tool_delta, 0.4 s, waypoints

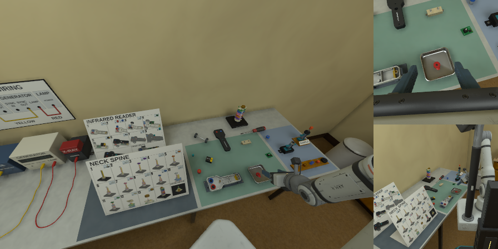R 423 654 302, -1 75 66, 100 -1 3, 69. Base. Head 50 46. Camera 796, 0 72 69, 100 0 0

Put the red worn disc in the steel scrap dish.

done
